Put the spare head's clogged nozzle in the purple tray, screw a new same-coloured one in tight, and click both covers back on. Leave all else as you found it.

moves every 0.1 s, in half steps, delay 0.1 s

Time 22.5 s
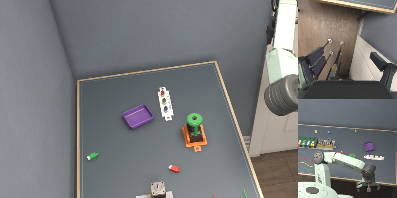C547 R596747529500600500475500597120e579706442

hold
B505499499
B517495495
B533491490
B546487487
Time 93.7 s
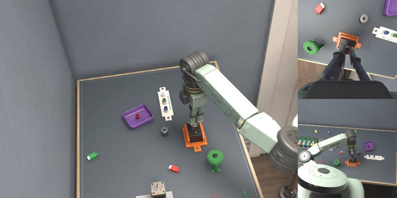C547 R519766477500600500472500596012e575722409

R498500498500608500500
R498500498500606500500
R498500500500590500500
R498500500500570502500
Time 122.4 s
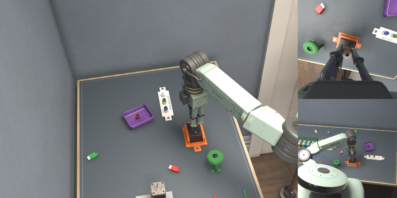C547 R519767477500600500463500593024e578714409

R500512500
R500508500
hold
hold
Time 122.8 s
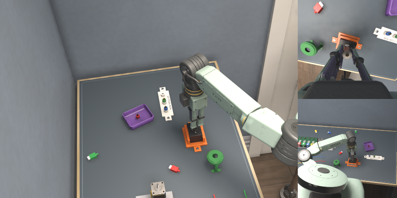C547 R519769477500600500462500593024e578715409

R500500500
hold
R500502500
R500506500
R500510500
R500516500
R500520500
R500522500
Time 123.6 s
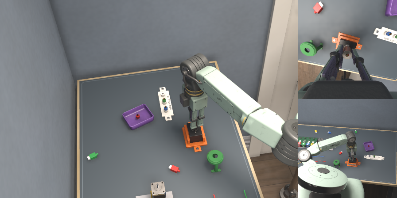C547 R519770477499600500463500593024e578715409

R500522500
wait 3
R500516500
R500510500
R500504500
R500498500
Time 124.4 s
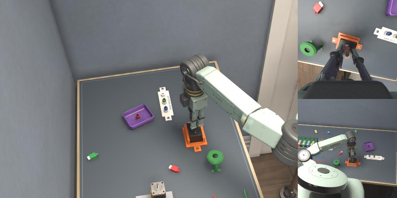C547 R519770477499600500463500593024e578715409

hold
hold
R500498500500500500513
R500496500500500500540
R500478500500500498540
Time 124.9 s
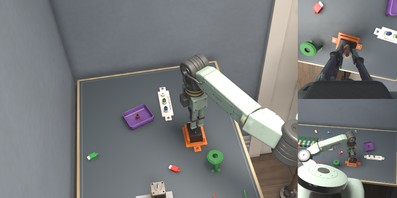C547 R519770477499600500463500593024e578715409

R500460500500498498540
R503450493500488500540
R509456482500474500535
R522470453500448500500
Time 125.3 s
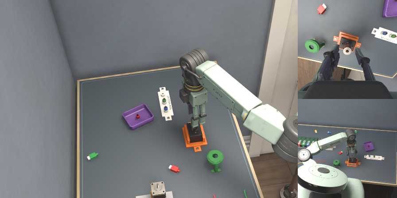C547 R519764477500600500461500592047e579712410

R533486425500424500500
R542498407502406500500e585504454
R542504407502398500500e586510458
R540516409500398498500e587502466
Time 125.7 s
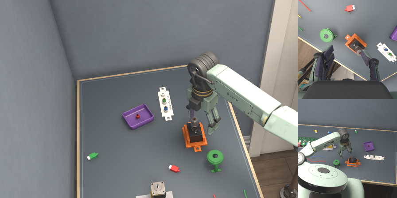C547 R525759463500600500421500562078e592709404

R538526416500404498500
R526540442500428500500e557510479
R516550467500450500500e523536482
R506542487498472498500e501538486
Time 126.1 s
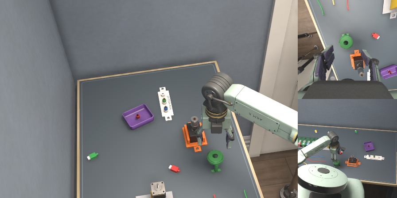C547 R533764447500600501400500500078e609710398

R501530496e497522492
R500514500500498500500
hold
R500500502
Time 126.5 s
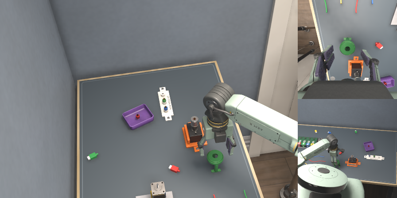C547 R534771445500600500401500488078e609716396

hold
hold
hold
R498516500
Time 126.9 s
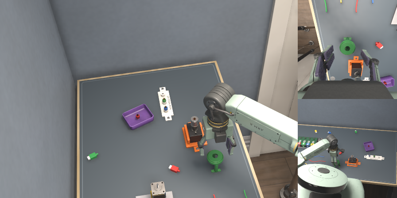C547 R534771446500600500401500488078e609716396

R498532502
R500542502
R500542502
R500532500
